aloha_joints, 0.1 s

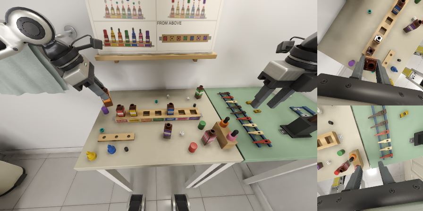R joints 102 75 -81 119 -77 106 -134, 350 -319 172, 0 0 -100, 0 -100 0, 42. L joints 96 61 -81 114 103 -82 -13, 420 192 157, 13 -31 -94, -92 -38 -1, 28. Torso joints 368. Base. Head 0 45. Camera 122 0 393, 71 0 -71, 0 -100 0
[1.682, 1.064, -1.422, 1.988, 1.795, -1.437, -0.232, 0.25, 1.788, 1.303, -1.420, 2.071, -1.340, 1.857, -2.335, 0.38, 0.368, 0.000, 0.000, 0.000, -0.003, 0.785]

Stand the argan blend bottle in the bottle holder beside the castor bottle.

[1.689, 0.968, -1.455, 2.047, 1.806, -1.396, -0.222, 0.00, 1.787, 1.304, -1.420, 2.072, -1.341, 1.855, -2.336, 0.38, 0.368, 0.000, 0.000, 0.000, -0.004, 0.785]
